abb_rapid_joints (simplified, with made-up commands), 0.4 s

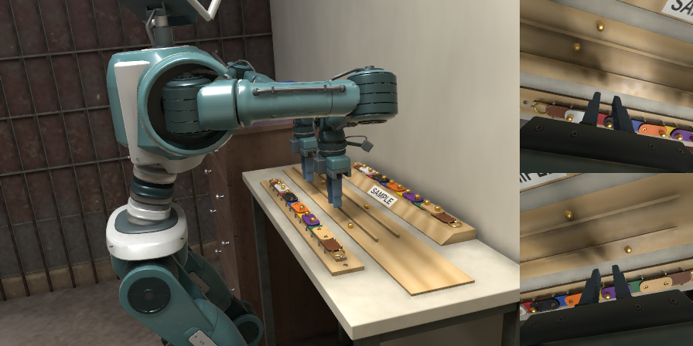R joints 89 18 -107 104 -95 74 87, 388 -23 863, 0 -1 -100, 0 -100 1, 22. L joints 86 51 -104 116 -100 75 67, 392 192 863, 0 -2 -100, 0 -100 2, 22. Torso joints 392. Base. Camera -9 -1038 1283, 20 94 -29, 97 -23 -9
T_ROB_R: MoveAbsJ [89.2,17.9,-106.8,103.7,-95.0,74.4,86.8], v10, fine, tool0;
T_ROB_R: g_MoveTo 22.0;
T_ROB_L: MoveAbsJ [85.9,50.6,-103.7,116.3,-99.8,75.1,67.4], v10, fine, tool0;
T_ROB_L: g_MoveTo 22.0;
Set_torso [391.9];
Set_base [0.0,0.0,0.0];

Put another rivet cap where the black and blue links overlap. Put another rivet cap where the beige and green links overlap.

T_ROB_R: MoveAbsJ [86.1,6.4,-104.2,74.6,-90.6,75.2,69.0], v300, fine, tool0;
T_ROB_L: MoveAbsJ [85.3,44.2,-102.3,91.7,-93.5,73.6,48.4], v300, fine, tool0;
Set_torso [394.2];
Set_base [-0.1,-0.2,0.0];
